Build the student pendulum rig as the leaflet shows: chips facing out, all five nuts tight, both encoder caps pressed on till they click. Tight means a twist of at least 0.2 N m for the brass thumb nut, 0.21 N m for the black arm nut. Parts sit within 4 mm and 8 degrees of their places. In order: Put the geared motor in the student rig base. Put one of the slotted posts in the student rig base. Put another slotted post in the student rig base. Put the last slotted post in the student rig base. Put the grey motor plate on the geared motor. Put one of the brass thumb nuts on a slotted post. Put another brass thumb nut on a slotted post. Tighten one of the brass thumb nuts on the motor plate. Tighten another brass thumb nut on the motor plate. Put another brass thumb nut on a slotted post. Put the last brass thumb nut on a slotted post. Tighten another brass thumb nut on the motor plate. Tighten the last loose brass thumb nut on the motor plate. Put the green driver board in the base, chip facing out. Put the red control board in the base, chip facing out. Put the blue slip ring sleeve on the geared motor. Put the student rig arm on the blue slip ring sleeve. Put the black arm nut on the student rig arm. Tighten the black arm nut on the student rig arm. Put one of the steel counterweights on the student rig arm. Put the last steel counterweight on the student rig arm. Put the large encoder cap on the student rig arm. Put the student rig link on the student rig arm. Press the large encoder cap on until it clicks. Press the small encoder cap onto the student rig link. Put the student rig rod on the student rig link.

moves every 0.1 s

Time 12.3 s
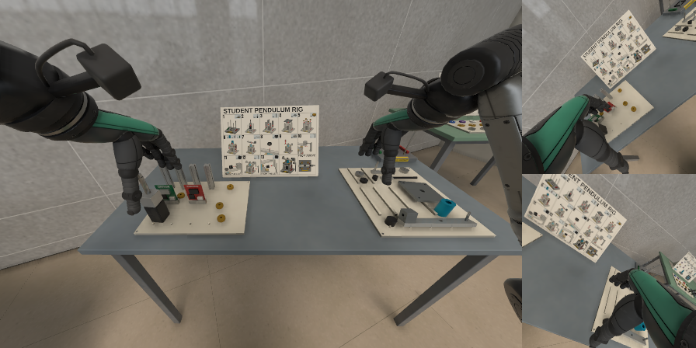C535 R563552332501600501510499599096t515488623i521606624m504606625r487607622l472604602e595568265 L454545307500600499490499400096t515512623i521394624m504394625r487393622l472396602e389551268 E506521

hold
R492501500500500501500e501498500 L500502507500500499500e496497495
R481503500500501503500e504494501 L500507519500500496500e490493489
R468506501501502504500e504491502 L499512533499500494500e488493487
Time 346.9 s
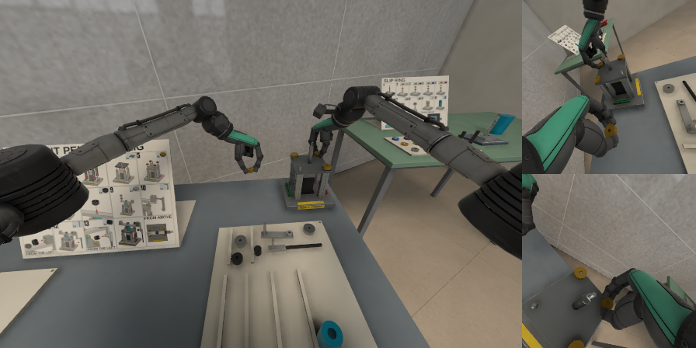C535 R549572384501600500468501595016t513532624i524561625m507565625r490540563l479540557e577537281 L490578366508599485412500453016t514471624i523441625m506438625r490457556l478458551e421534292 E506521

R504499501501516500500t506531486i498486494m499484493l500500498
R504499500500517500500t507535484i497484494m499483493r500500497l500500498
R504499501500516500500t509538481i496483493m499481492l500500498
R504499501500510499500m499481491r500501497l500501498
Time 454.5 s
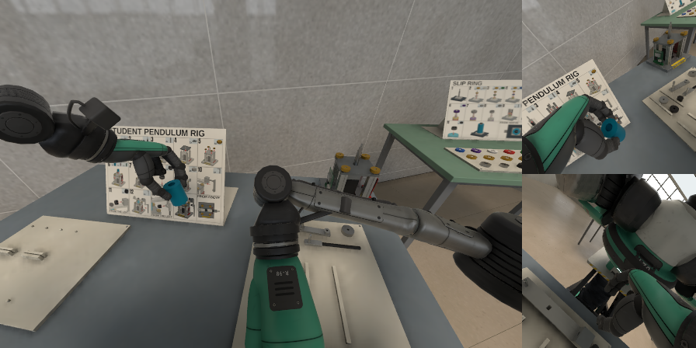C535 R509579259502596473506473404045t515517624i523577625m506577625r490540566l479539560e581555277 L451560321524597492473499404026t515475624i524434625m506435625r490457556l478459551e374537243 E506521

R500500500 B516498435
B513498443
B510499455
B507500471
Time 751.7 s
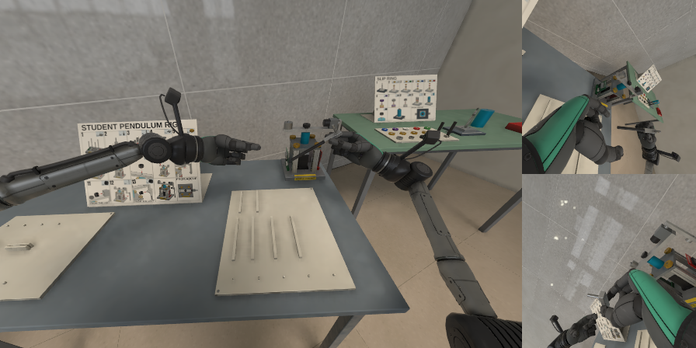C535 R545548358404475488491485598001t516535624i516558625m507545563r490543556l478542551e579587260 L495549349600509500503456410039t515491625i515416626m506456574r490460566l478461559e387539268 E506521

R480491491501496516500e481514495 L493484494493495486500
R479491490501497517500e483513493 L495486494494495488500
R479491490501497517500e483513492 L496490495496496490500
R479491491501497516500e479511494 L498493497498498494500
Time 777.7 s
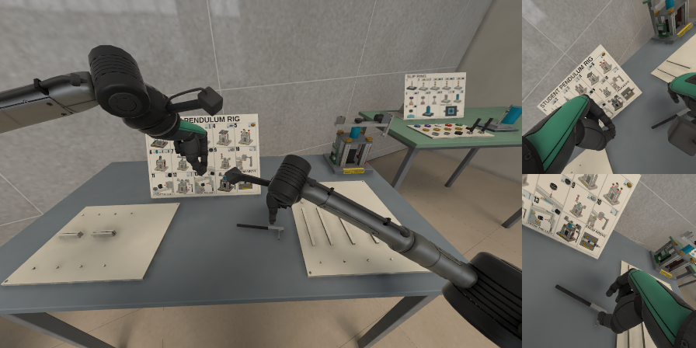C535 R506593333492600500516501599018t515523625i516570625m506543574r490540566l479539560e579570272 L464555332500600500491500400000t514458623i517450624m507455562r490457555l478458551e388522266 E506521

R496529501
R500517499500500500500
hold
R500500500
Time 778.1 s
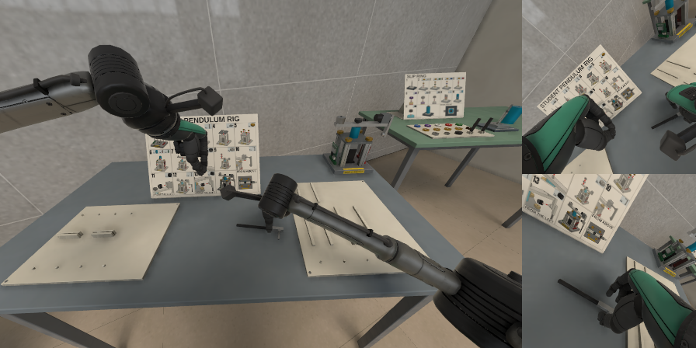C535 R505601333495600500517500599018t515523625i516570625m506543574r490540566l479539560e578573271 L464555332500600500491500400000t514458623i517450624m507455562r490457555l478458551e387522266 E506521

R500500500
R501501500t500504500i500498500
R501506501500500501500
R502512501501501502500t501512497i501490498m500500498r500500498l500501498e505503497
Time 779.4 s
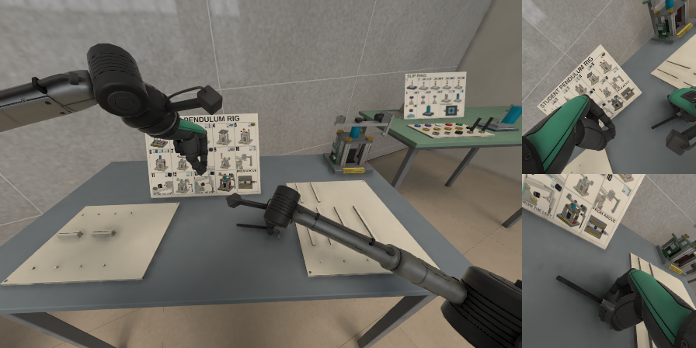C535 R506607334492600502517500599009t515530624i516564625m506543574r490540566l478539559e580575269 L464555332500600500491500400000t514458623i517450624m507455562r490457555l478458551e387522266 E506521

Rt500504500i500496500
Rt500503500i500496500
Rt499503500i500495500
Rt499503500i500495500
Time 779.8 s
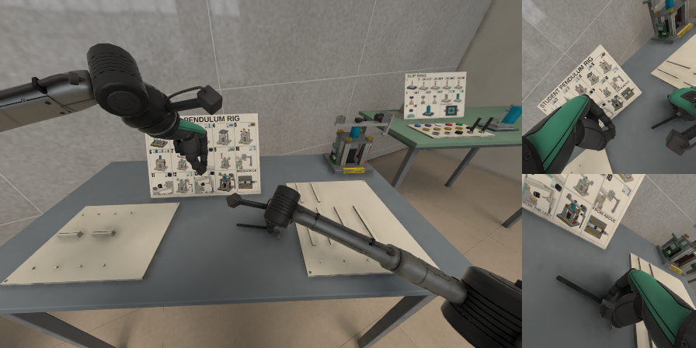C535 R506607334492600502517500599001t515535624i516559626m506544574r490540566l478539559e580575269 L464555332500600500491500400000t514458623i517450624m507455562r490457555l478458551e387522266 E506521

Rt500504500i501495500
Rt501504499i501495498
Rt502513495i503486494m500500497r500500498l501500498
Rt503522491i504478490r500500497
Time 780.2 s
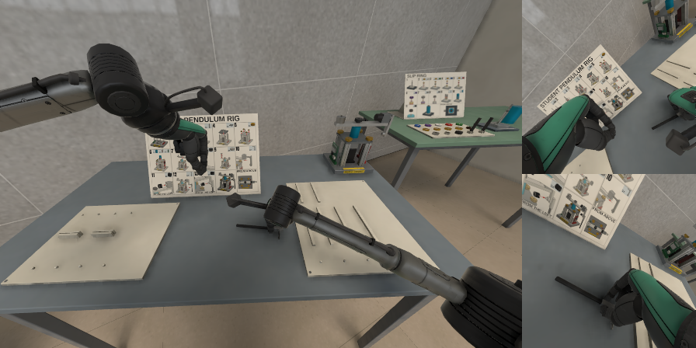C535 R506607334492600502517500599000t515536624i516556625m506544574r490540566l478539559e580575269 L464555332500600500491500400000t514458623i517450624m507455562r490457555l478458551e387522266 E506521

Rt503524489i504477489m500500497r500500497l501500497
Rt503524490i504477489m500500497r500500497
Rm500500497r500500497l500500498
Rm500500497r500500497l500500498
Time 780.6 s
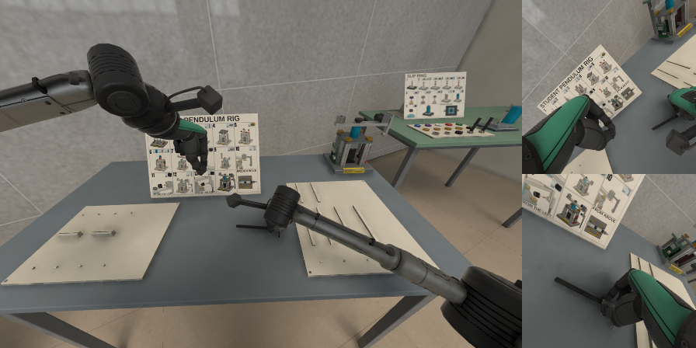C535 R506607334492600502517500599000t515537624i516556625m506544569r490540562l479540556e580575269 L464555332500600500491500400000t514458623i517450624m507455562r490457555l478458551e387522266 E506521

Rm500500497r500500497l500501498
hold
Rm500500497r500501497l500501498
hold
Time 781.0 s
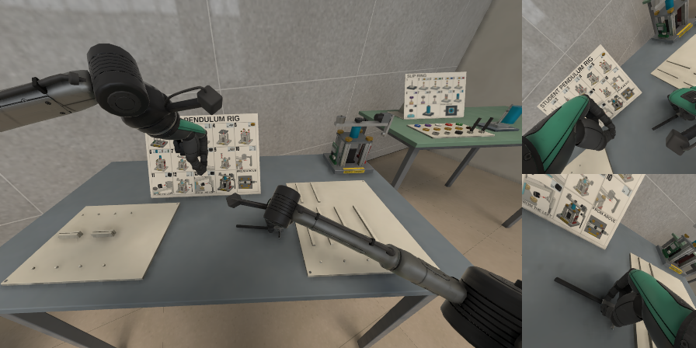C535 R506607334492600502517500599000t515537624i516556625m507544566r490541558l479541553e580575269 L464555332500600500491500400000t514458623i517450624m507455562r490457555l478458551e387522266 E506521

Rm500500497l500501498
R500496500m500501498r499501499l500501498
R500492500
R500489500
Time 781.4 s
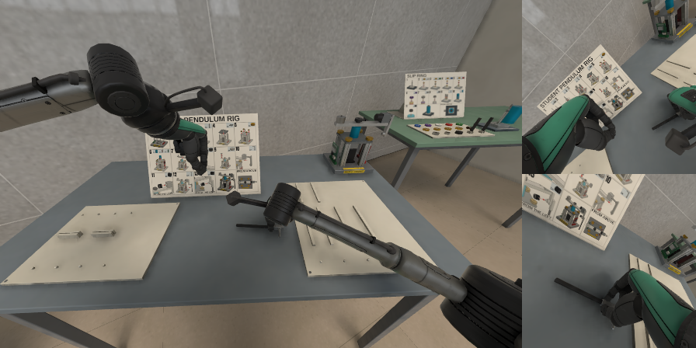C535 R506605334492600502517500599000t515537624i516556625m507545563r490542557l478542551e580575269 L464555332500600500491500400000t514458623i517450624m507455562r490457555l478458551e387522266 E506521

R500489499m500500499r500501499
R500489499
R500491500
R500494500
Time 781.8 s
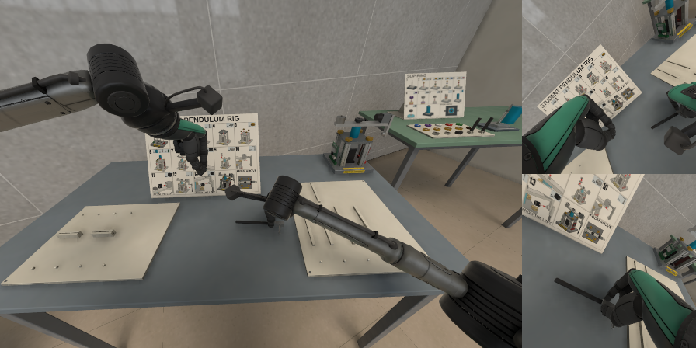C535 R506601334492600502517500599000t515537624i516556625m507545563r490542556l478542551e580573270 L464555332500600500491500400000t514458623i517450624m507455562r490457555l478458551e387522266 E506521

hold
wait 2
Lt503481492i503515493m500500501
Lt502493498i501502499m499503511r500500501
Lt501521504i501475504m499496536r500500503l500501501
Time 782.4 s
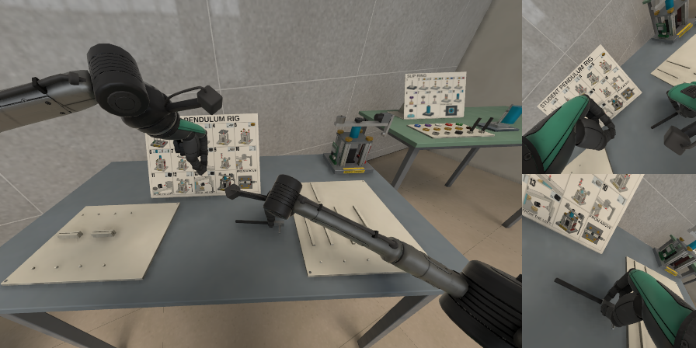C535 R506601334492600502517500599000t515537624i516556625m507545563r490542556l478542551e580573270 L464555332500600500491500400000t515458623i517447625m506458570r490457556l478458551e387522266 E506521

Lt500538504i504456502m498463557r500501503l501501504
Lt500549500i503453499m498439548r500501505l501502507
Lt500535497i506472497m499449525l500501504
Lt500520496i504486497m504470503
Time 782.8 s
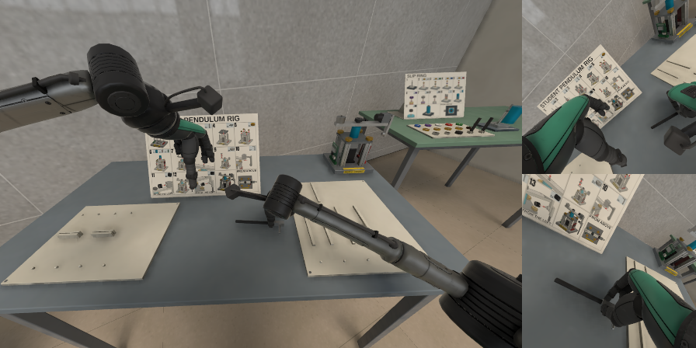C535 R506601334492600502517500599000t515537624i516556625m507545563r490542556l478542551e580573270 L464555332500600500491500400092t515507625i522398625m504401627r490458561l478460556e387522266 E506521

Lm502489499r500500502l500500502
hold
R500499500500500501500 L501499500t500495501i501502501m501502500r500501504l501501503
R500494502500500504500 L505492502500502500500t500489501i500508501m500509500
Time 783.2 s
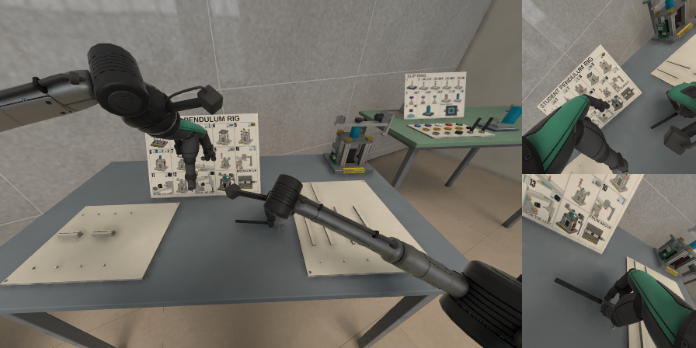C535 R506601334491600502517500599000t515537624i516556625m507545563r490542556l478542551e580573270 L464555332500600500491500400096t515508624i524397625m506396625r490459565l479461559e388522266 E506521

R501488503500499508500 L510484504500505500500t500485501i500511500m500512500
R502484504500499512500 L514479506500507500500t500488500i500510500m500511500
R503483505500499514500 L515477507500508500500t500489500i500509500m500512500
R502482506501499515500e513500493 L515477507500508500500t500488500i500511500m500512500
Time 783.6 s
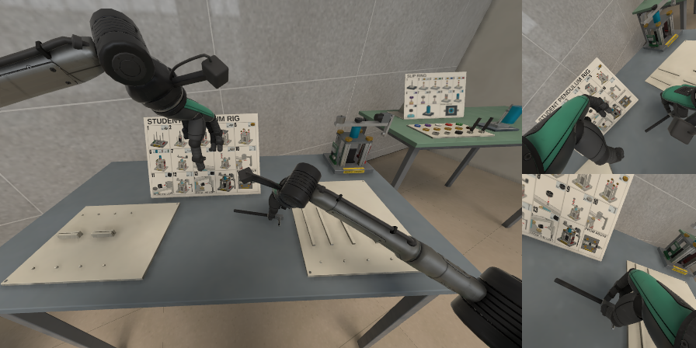C535 R506594336474596502515503599000t515537624i516556625m507545563r490542556l478542551e583574268 L470546335500600500481500402065t515492625i523412626m506412625r490459566l479461560e391519270 E506521

R502481506501498515500 L515477507500507500500t500487500i500510500m500512500
R502482505500498515500 L516478507501507500500t500489500i500510500m500512500
R502484505500499515500 L517480508501508500500t500491500i500511500m500512500
R502486506500499514500 L518482509500509500500t500501500i500502500m500501500
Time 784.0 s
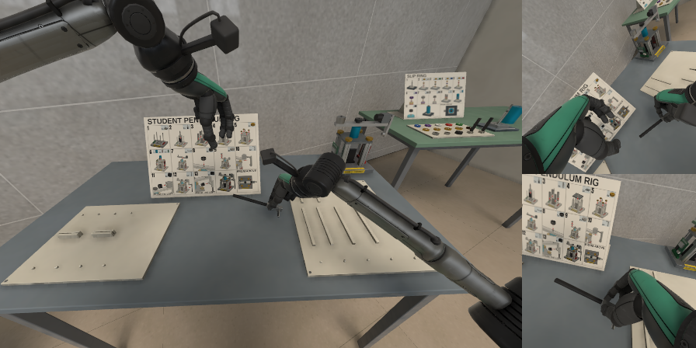C535 R506587339453588501512505599000t515537624i516556625m507545563r490542556l478542551e588575265 L477537338500600500470500405037t515479625i523425626m506427626r490459566l479461560e397515274 E506521

R502488506500498514500 L519484509500509500500t501491498i500505499m500505499r500500499l500500499e515491509
R502489506500498515500 L520486509500510499500t500498500i500505500m500504500r500501500l500499500e516491509
R502491505501499515500 L519488509500510499500t501495499i500505499m500504499l500500499
R501492505501499515500 L519491510501509500500t501486496i499509498m500508497r500500498l500500498
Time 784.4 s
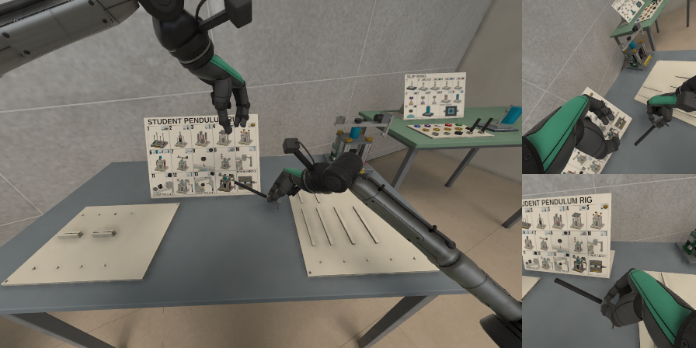C535 R506583341436577500509507599000t515537624i516556625m507545563r490542556l478542551e590577261 L485532343500600499456500410029t515474624i523430625m506431625r490460566l479461559e404512279 E506521

R500493505500499515500 L519494510501509500500t500499500i500502500m500501500r500500501l500501500
R501493506500498515500 L518496509500509500500t500494499i500504500m500504500r500499499l500500499
R501492506500498515500 L517497508500508500500t499508502i501497501m500497502r500500502l500500501
R501492506500499514500 L516497507501507500500
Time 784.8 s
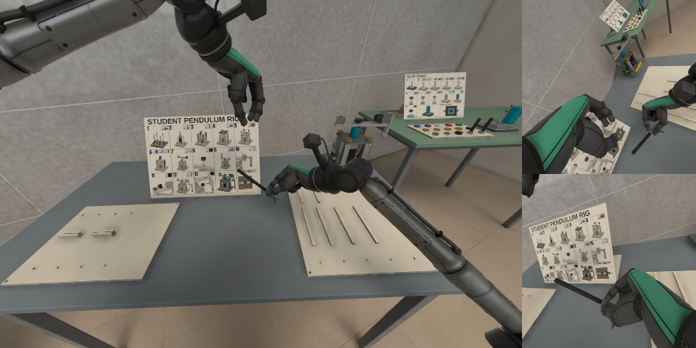C535 R505579344421561498504508600000t515537624i516556625m507545563r490542556l478542551e591581258 L493530346500600500445500416023t515471623i524433625m506433625r490460566l478461559e411511283 E506521

R501492505500499514500 L515497507501507499500
R501493505501499515500 L514497507500507499500
R501493506501498515500t504524490i504478490r500501500 L514498507500507500500
R501493506500498515500 L515498507500507500500
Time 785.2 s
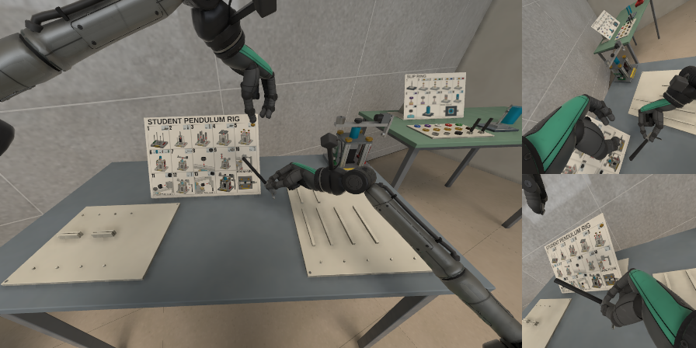C535 R505575346410543497500508600000t515537624i517556625m507545563r490543556l478542551e590584255 L499530350500600500437500422029t515475624i524431625m506431625r490460566l478461559e417512286 E506521

R500493506500499515500 L514498507500507500500
R500493505500499515500 L509498504501505500500
R500493505500499515500e494507497
R500492506501499514500
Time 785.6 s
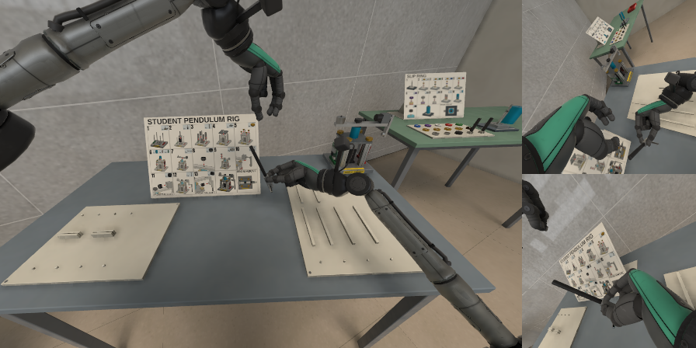C535 R505572349403523495497508600000t515538624i517556625m507545563r490543556l478542551e587587253 L502529351500600500432500426029t515475624i524431625m506431625r490460566l478461559e422512288 E506521

R500493506501499514500
R500493506500498515500
R501493506500498515500
R500493505501499515500
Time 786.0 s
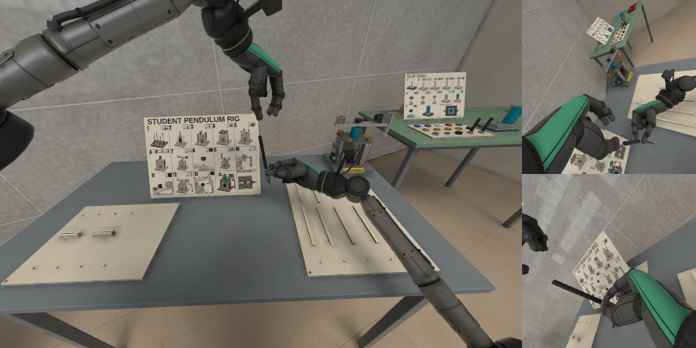C535 R505568351400502493493506600000t515538624i517556625m507545563r490543556l478542551e581591253 L502529351500600500433500426029t515475624i524431625m506431625r490460566l478461559e421512287 E506521

R499493505501499515500t505523490i503477489
R499493505500499513500
R500494504500499511500
R500496503500499507500
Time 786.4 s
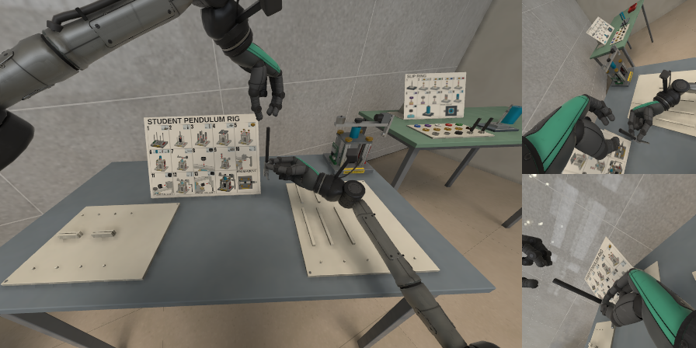C535 R505565353402484491490504599000t516538624i517556625m507545563r490543556l478542551e574594253 L502529351500600500433500426029t515475624i524431625m506431625r490460566l478461559e421512287 E506521

hold
hold
hold
L502505499t500496500i500504500m500503500
R500500499 L504510498t501494499i500503499m500503499r500500499e500501501
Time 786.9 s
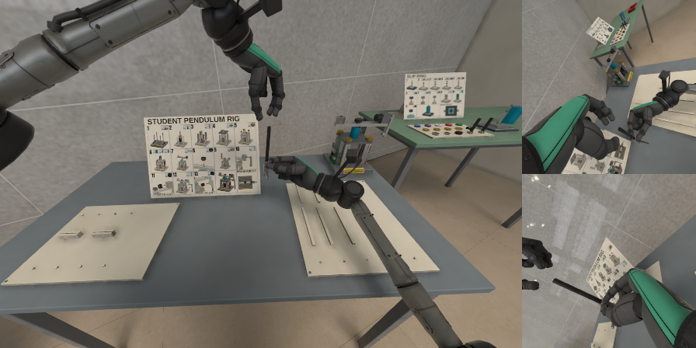C535 R505565353402483491490504599000t516538624i517556625m507545563r490543556l478542551e572594253 L503530351500600500433500426028t515475624i524432625m506432625r490460566l478461559e421512288 E506521

L504514498t500499500i500502500m500502500e497503500
L503513498t500497500i500504500m500504500e497505501
L501513499t500498501i500503501e496505500
L500513499i500503500
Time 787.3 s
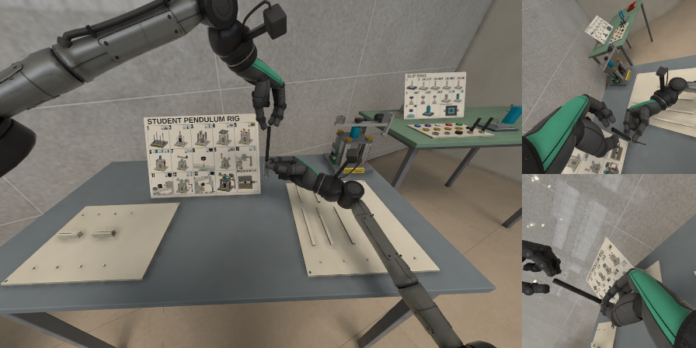C535 R505565353402483491490504599000t516538624i517556625m507545563r490543556l478542551e573594253 L504536350500600500433500426019t515470624i524436625m506436625r490460566l478461559e420514288 E506521

L500512500t500494499i499504499m500504499
L500511499t501484495i499509497m500509497r500500498l501499498
L500507500t500501500i500499500m500499500r500500501l501500500
Lt500505501i501497501m500497501
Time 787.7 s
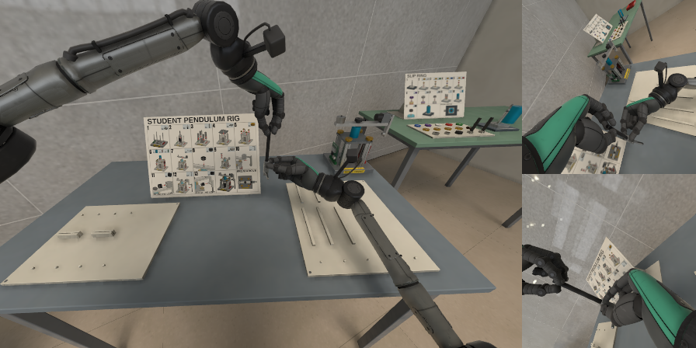C535 R505565353402483491490504599000t516538624i517556625m507545563r490543556l478542551e573594253 L504540350500600500433500426004t516461622i523442624m506442624r490460565l479461558e419515288 E506521

Lt499509503m500495502
L500499499t500503501m500498501l500500501
Lt500498500i500502500m500502500
Lt500493500i500504500m500505500
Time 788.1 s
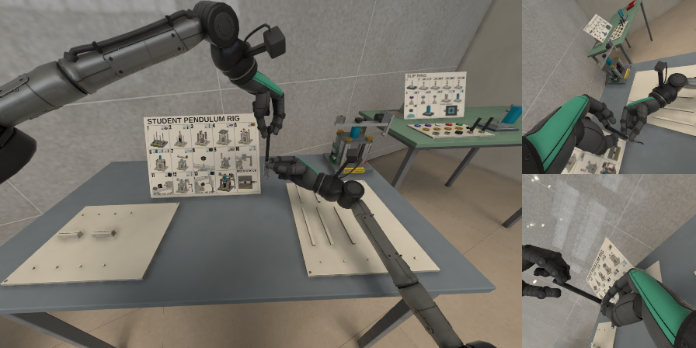C535 R505565353402483491490504599000t516538624i517556625m507545563r490543556l478542551e573594253 L504540350500600500433500426013t515467624i524439625m506439625r490460567l479461560e419515288 E506521

Rt505523490 Lt500494500i500504500m500505500
Lt500499500i499500500m500501500
Lt500495498i499503499m500503498r500500498l500500499
Lt501491497i499505499m500505498r500500497l500500497
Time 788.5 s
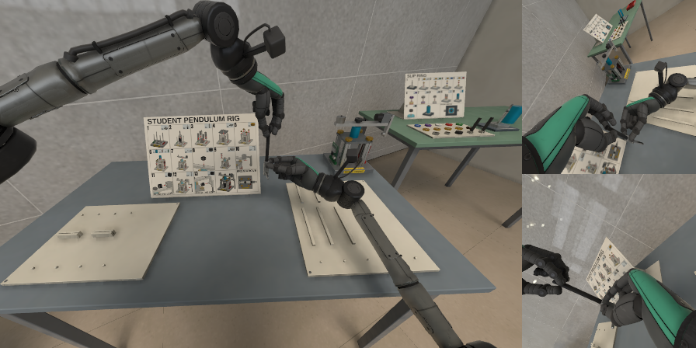C535 R505565353402483491490504599000t516538624i517556625m507545563r490543556l478542551e573594253 L504540350500600500433500426004t515462624i523443625m506442625r491460566l479461559e419515288 E506521

Lt501489497i499506499m500506498l501500497
Lt500493498i500503499r500500497
Lr500500497l501499497
Lm500506498
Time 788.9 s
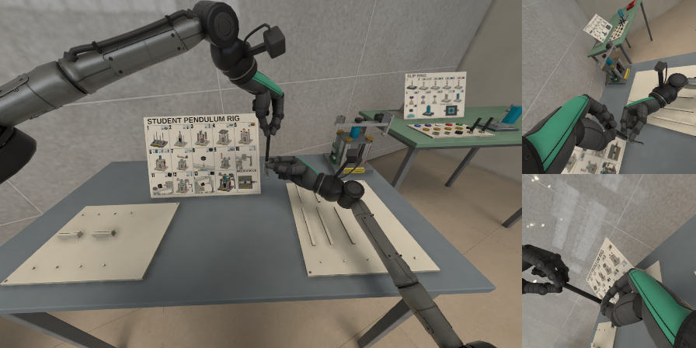C535 R505565353402483491490504599000t516538624i517556625m507545563r490543556l478542551e573594253 L504540350500600500433500426000t516460623i523447624m506443625r491460562l480460555e419515288 E506521

Lt500496499r500500497l500500498
Lr499500497l500500498
Li500500501m499505498l500500498
Li500499501r500499498l500499498
hold
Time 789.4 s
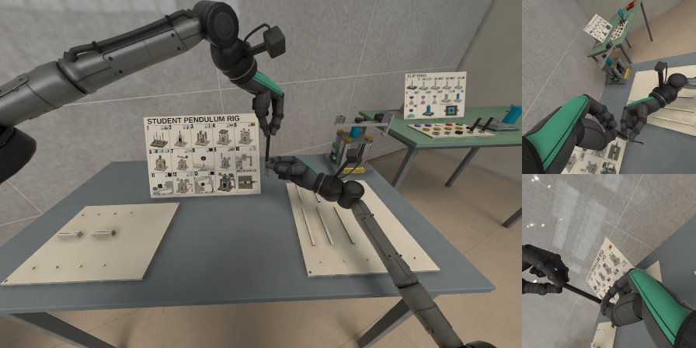C535 R505565353402483491490504599000t516538624i517556625m507545563r490543556l478542551e573594253 L504540350500600500433500426001t516460624i523446625m506443625r490460558l479460552e419515288 E506521

Lt499496499m500504499r500498499l500499500
Lt499498499m500503499r499498500
Lt499496499i500501500m500504498r499499501l500500502
Lt500493497i500502499m500506497r500499500l500500501
Rt506523490 Lt500492497r500499499l500500499
Lt500492497i499502499r500499498l500499498
hold
Lm499506497
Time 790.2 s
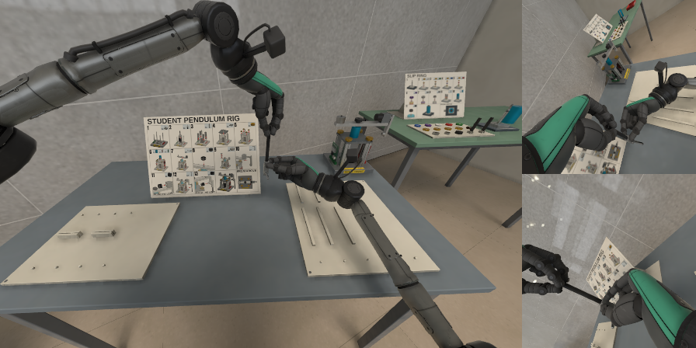C535 R505565353402483491490504599000t516537624i517556625m507545563r490543556l478542551e573594253 L504540350500600500433500426000t516460623i523447624m506444625r490457557l478458552e419515288 E506521

Lr500500499
Lt499495499i500500501m500505498
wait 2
L500499500t499494498i500501499
hold
L500498500
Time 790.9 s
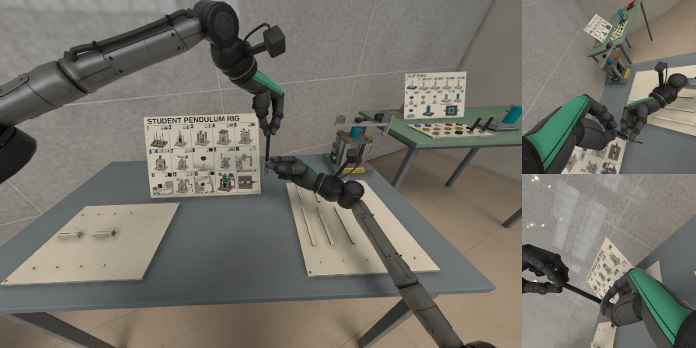C535 R505565353402483491490504599000t516537624i517556625m507545563r490543556l478542551e573594253 L504540350500600500433500426000t516460624i523447624m507443625r490457556l478458551e419515288 E506521

hold
L500498499
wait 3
Rt503512496i501488496 L500500500
Rt499500500i500499500
